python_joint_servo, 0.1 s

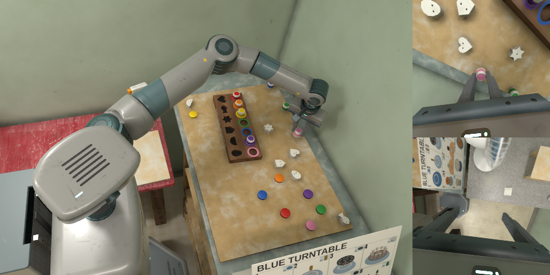R joints 14 134 11 97 138 -107 13, 345 -495 1340, 0 0 -100, 0 -100 0, 128. L joints 102 33 -116 70 -84 73 -106, 775 330 915, 14 11 -98, -63 77 0, 29. Torso joints 666. Base. Camera 167 -302 1888, 19 56 -81, 97 -24 6
right.servo_j([0.250, 2.333, 0.187, 1.696, 2.408, -1.861, 0.230])
right.gripper.move(0.128)
left.servo_j([1.780, 0.581, -2.022, 1.216, -1.462, 1.266, -1.846])
left.gripper.move(0.029)
torso.move(0.666)
base.move(0.000, 0.000, 0.000)

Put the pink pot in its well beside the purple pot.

right.servo_j([0.251, 2.333, 0.187, 1.698, 2.407, -1.860, 0.231])
left.servo_j([1.914, 0.650, -2.072, 1.499, -1.454, 1.338, -1.397])
left.gripper.move(0.025)
